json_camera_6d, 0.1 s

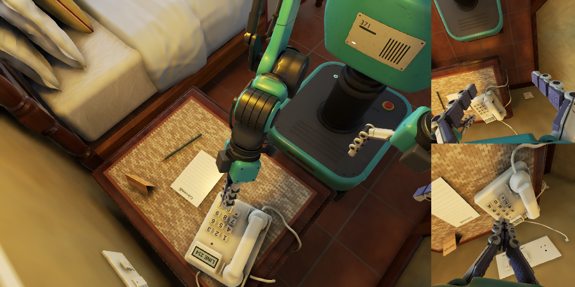R 26 139 607, -18 77 61, 26 63 -73, 0. L 319 55 484, 8 44 89, 72 60 -36, 116. Camera 733, -8 -44 -89
{"right": {"position": [0.026, 0.139, 0.607], "rotation": [0.947, -0.026, 0.321, 0.264, 0.634, -0.727], "gripper": 0.000}, "left": {"position": [0.319, 0.055, 0.484], "rotation": [0.690, -0.673, 0.265, 0.719, 0.595, -0.360], "gripper": 0.116}}

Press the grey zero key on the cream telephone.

{"right": {"position": [0.032, 0.119, 0.596], "rotation": [0.946, -0.024, 0.322, 0.264, 0.632, -0.729], "gripper": 0.040}, "left": {"position": [0.319, 0.055, 0.484], "rotation": [0.690, -0.673, 0.266, 0.719, 0.595, -0.360], "gripper": 0.116}}
